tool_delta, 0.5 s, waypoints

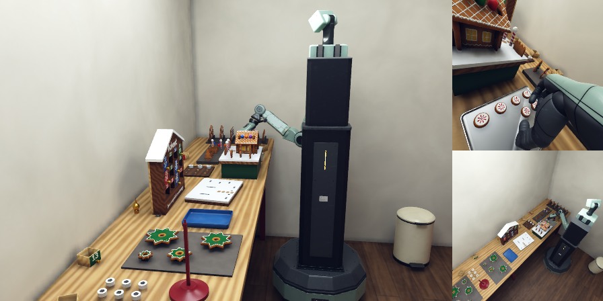R 115 692 2472, 5 99 -13, -95 1 -31, 27, tips 21 24 131, 22 86 130, 8 53 89, -13 49 80. Base. Camera 1611, -1 28 96, 100 2 0

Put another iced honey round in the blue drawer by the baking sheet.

R530546511502485470499t501500498i500501500m500500501r500499500 B500500500
